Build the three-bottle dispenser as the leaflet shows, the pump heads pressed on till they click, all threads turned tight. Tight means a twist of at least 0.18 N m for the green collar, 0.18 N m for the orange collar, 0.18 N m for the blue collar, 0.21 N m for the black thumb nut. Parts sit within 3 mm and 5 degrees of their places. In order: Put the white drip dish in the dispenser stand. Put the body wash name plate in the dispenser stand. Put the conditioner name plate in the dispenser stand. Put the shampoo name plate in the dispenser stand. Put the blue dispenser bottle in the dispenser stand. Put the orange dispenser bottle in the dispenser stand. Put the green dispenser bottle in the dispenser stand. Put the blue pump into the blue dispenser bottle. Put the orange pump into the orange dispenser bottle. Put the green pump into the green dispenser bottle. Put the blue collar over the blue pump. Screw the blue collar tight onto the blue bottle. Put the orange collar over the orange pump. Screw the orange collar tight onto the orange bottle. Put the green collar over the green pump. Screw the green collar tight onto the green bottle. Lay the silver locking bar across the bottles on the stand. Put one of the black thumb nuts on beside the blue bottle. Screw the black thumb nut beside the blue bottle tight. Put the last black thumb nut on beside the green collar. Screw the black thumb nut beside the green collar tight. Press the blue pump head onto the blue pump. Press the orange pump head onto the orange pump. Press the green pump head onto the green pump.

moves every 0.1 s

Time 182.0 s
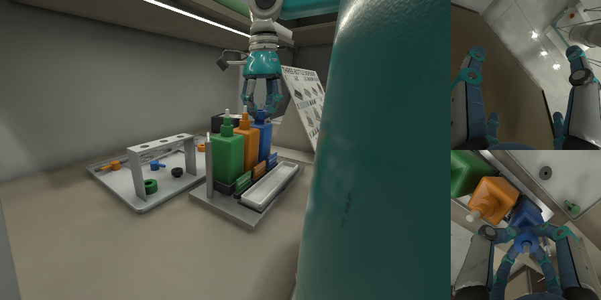C522 R520517360501600500571499570028t500480622i521500623m500522622r480500623e590458344 L392486174500600500549500587126t500573623i573500623m500427623r427500623e422452111 E440520

R500500500500554500500t500510495i482503492r519503491e498502501
R500500500500555500500i482503492m500482491r519503491
R500500501500555499500i482503492r519503491
R500500501500554499500i482503492r519503491
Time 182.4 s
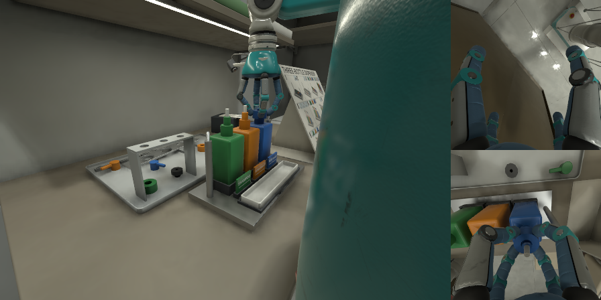C522 R520517361502600498600498496028t500480622i521500623m500522622r480500623e590457344 L392486174500600500549500587126t500573623i573500623m500427623r427500623e422452111 E440520

R500500501500554499500i482503492r519503491
R501500501500554500500t500510496i482503492r519503491e500502500
R501500500500555500500i482503492r519503491
R501500500500555499500i482503492r519503491
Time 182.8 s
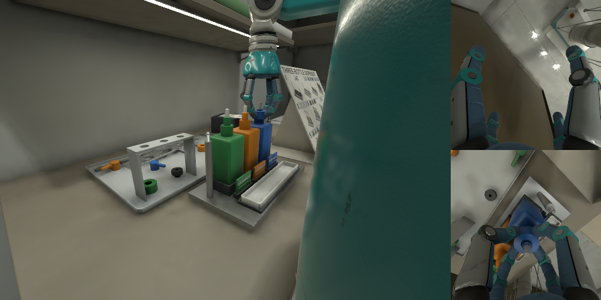C522 R520517361500600498566498425028t500480622i521500623m500522622r480500623e590457344 L392486174500600500549500587126t500573623i573500623m500427623r427500623e422452111 E440520

R501500500500554499500i482503492r519503491
R501500501500554499500i482503492r519503491e500502500
R501500501500555500500i482503492r519503491
R501500500500555500500i482503492r519503491
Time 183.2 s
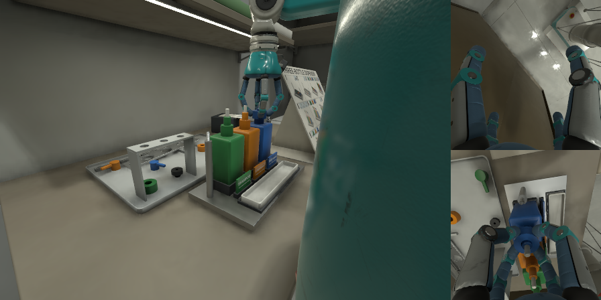C522 R520517361499600498492498400028t500480622i521500623m500522622r480500623e590457344 L392486174500600500549500587126t500573623i573500623m500427623r427500623e422452111 E440520

R501500500500554499500i482503492r519503491
R501500500500554499500i482503492r519503491e501502500
R501500500500555500500i482503492r519503491
R501500500500555500500i482503492r519503491
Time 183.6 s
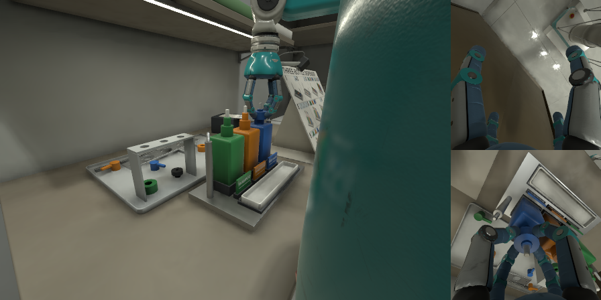C522 R520518361499600498422498438028t500480622i521500623m500522622r480500623e591458343 L392486174500600500549500587126t500573623i573500623m500427623r427500623e422452111 E440520

R501500500500555500500i482503492r519503491
R500500500500550500500i482503492r518503491e500503500
R500500500500532500500i482503492r518503491
Ri482503492r518503491
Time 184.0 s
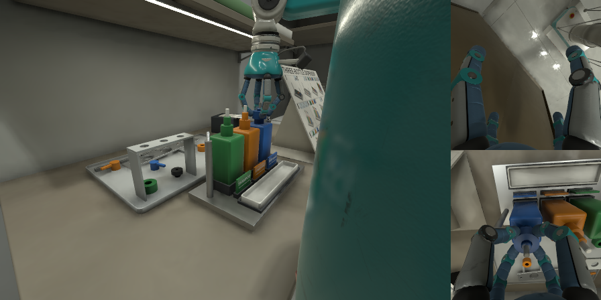C522 R520518361499600499400498491028t500480622i521500623m500522622r480500623e591458343 L392486174500600500549500587126t500573623i573500623m500427623r427500623e422452111 E440520

R501500500500502500500i482503492r519503491
Ri482503492r519503491
Ri482503492r518503491
Rt500508497i486502495m500486494r514502494
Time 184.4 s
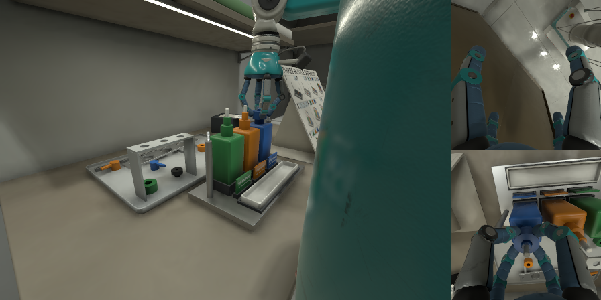C522 R520518361499600499400499492028t500480622i521500623m500522622r480500623e591458343 L392486174500600500549500587126t500573623i573500623m500427623r427500623e422452111 E440520

R500500500500498500500t500503499i495501498m500495498r505501498
R500500500500497500500t500499500i501500500m500501500r499500500
R500500500500493500500t500498500i502500500m500502500r498500500
R500500501500487500500t500497500i503500500m500503500r497500500
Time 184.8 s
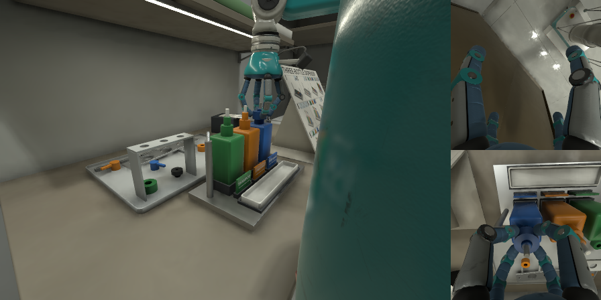C522 R520518361499600499401499485033t500478623i523500623m500524623r477500623e591458343 L392486174500600500549500587126t500573623i573500623m500427623r427500623e422452111 E440520

R500500501500471500500t500496500i504500500m500504500r496500500
R500499500500454500500m500503500
R499498499500446500500m500501500r496500500
R499498499500445500500t500498500i502500500
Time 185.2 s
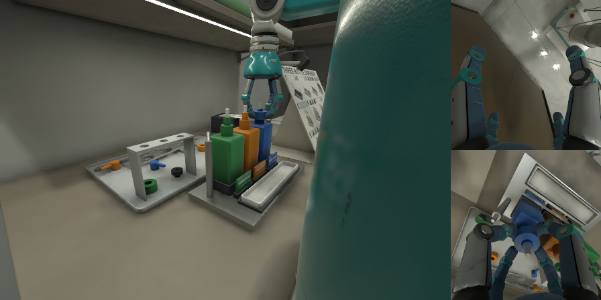C522 R520518361500600498432499427039t500475623i527500623m500527623r473500623e590457343 L392486174500600500549500587126t500573623i573500623m500427623r427500623e422452111 E440520

R500499499500445501500e499503501
R500499499500446501500t500498501m500500501
R500499499501445501500
R501499499501445501500m500501500
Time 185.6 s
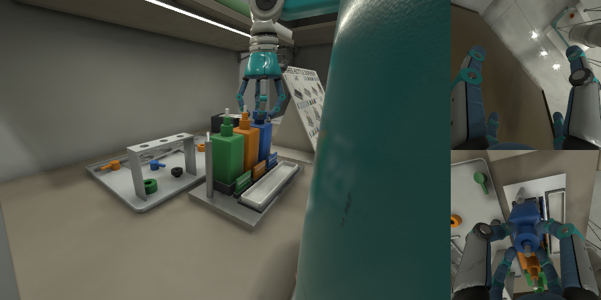C522 R520518360500600499507499400041t500473623i528500623m500527624r472500623e590457344 L392486174500600500549500587126t500573623i573500623m500427623r427500623e422452111 E440520

R501499500500446500500e502503500
R501498500500445500500
R500498500500445501500
R501499499500445501500
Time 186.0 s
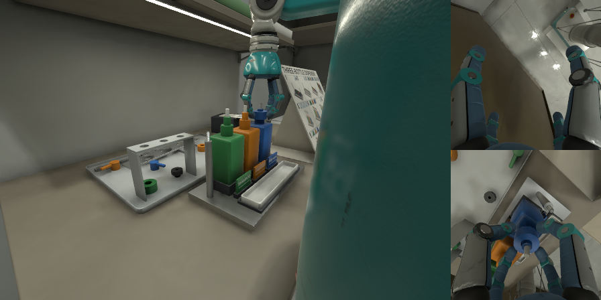C522 R520518361500600499578499437042t500473624i528500623m500528623r472500623e590457344 L392486174500600500549500587126t500573623i573500623m500427623r427500623e422452111 E440520

R501499499500445501500
R501499500500446500500e500503501
R501499500500445500500
R500499500500445501500
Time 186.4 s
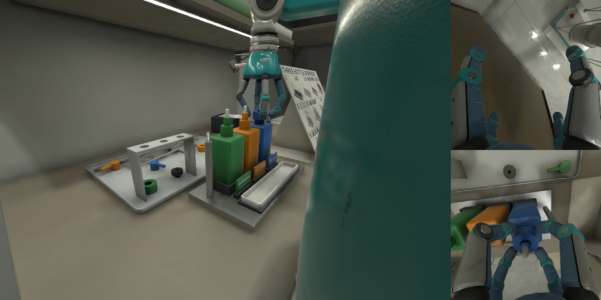C522 R520518361500600499599500514042t500473624i528500623m500528623r472500623e591458344 L392486174500600500549500587126t500573623i573500623m500427623r427500623e422452111 E440520

R501500500500445501500
R501499500500445501500e500502500
R501499500500445500500
R500498500500445500500
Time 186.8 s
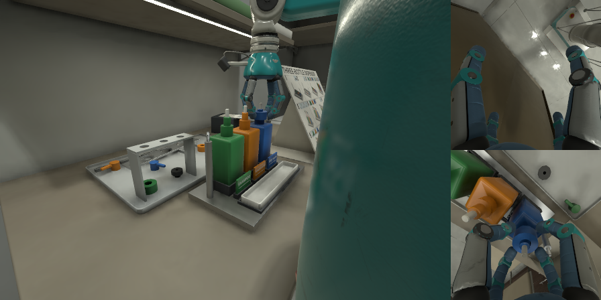C522 R520518361500600499558500582042t500473624i528500623m500528623r472500623e591458343 L392486174500600500549500587126t500573623i573500623m500427623r427500623e422452111 E440520

R500499500500445500500
R500499500500445501500e500502500
R501499500500445501500
R501498500500445501500
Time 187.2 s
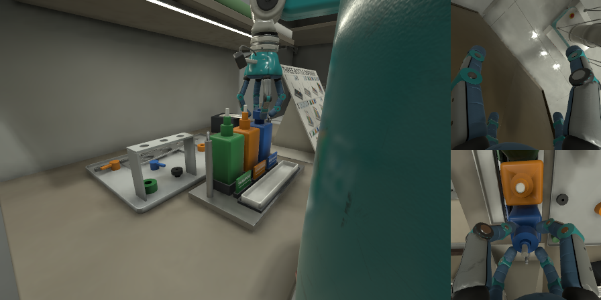C522 R520518361500600499479501598042t500473624i528500623m500528623r472500623e591458343 L392486174500600500549500587126t500573623i573500623m500427623r427500623e422452111 E440520

R500499500500446500500e500502501
R500499500500446500500
R500499500500445501500
R500499499500449500500
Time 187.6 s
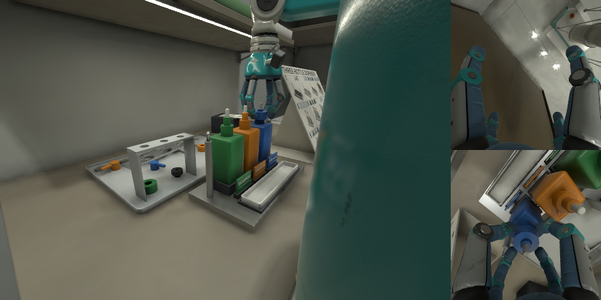C522 R520518361500600499415500553042t500473624i528500623m500528623r472500623e591459343 L392486174500600500549500587126t500573623i573500623m500427623r427500623e422452111 E440520

R500499499500468500500
hold
hold
hold
R500498500500501500500t500506500i495500500m500496500r505500500
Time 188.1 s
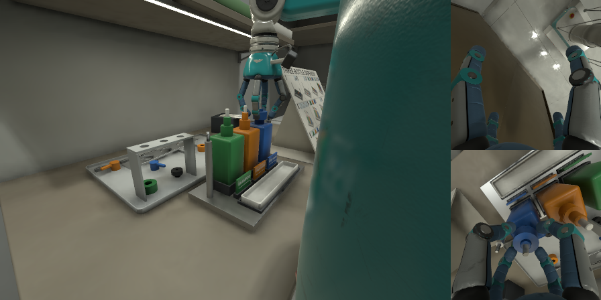C522 R520518361500600499407500536042t500473624i528500623m500528623r472500623e591458344 L392486174500600500549500587126t500573623i573500623m500427623r427500623e422452111 E440520

R500498500500502500500
R500499500500504500500t500506500i494500500m500496500r505500500
R501499500500508500500t500506500i494500500m500495500r505500500
R501499500500526500500t500506500i494500500r505500500e501503500
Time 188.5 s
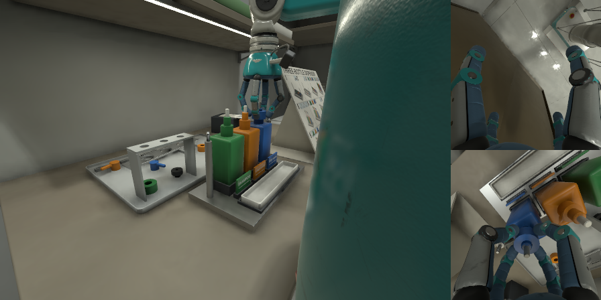C522 R520518361500600499409500542032t500479624i523500624m500524623r477500623e590458344 L392486174500600500549500587126t500573623i573500623m500427623r427500623e422452111 E440520

R501499500500545500500t500501499i500500499m500501500r506500500
R501499500500553499500t500504498i494500497m500494498r506500498
R501500499500555499500t500509495i487500494m500487494r512500494e500500500
R500500499500555500500t500512494i481500492m500482492r515500492
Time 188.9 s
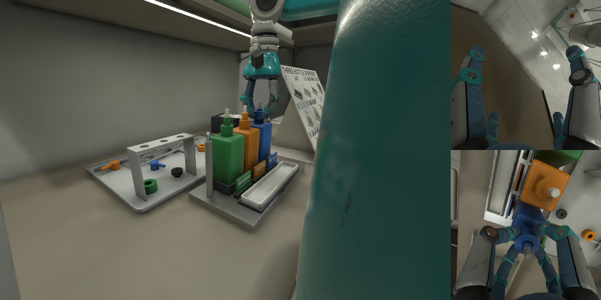C522 R520518361500600499461501592029t500481623i522500623m500523623r480500623e591458344 L392486174500600500549500587126t500573623i573500623m500427623r427500623e422452111 E440520

R500499500500556500500t500510496i485500494m500486495r512500494
R501499500500556499500t500509496m500487495e501500500
R501499500500555499500
R500499499500556500500
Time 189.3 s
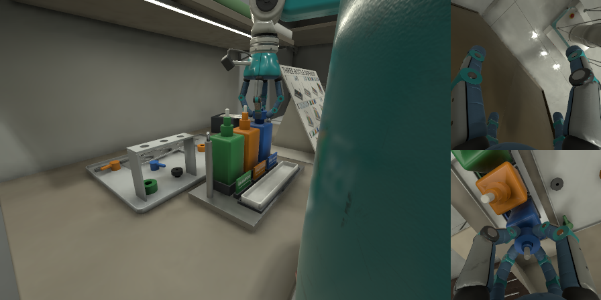C522 R520518361500600499541501591028t500481623i521500623m500523623r480500623e591458344 L392486174500600500549500587126t500573623i573500623m500427623r427500623e422452111 E440520

R500499499500555500500
R500499499500556499500e501501500
R500499500500556499500
R500498500500556499500
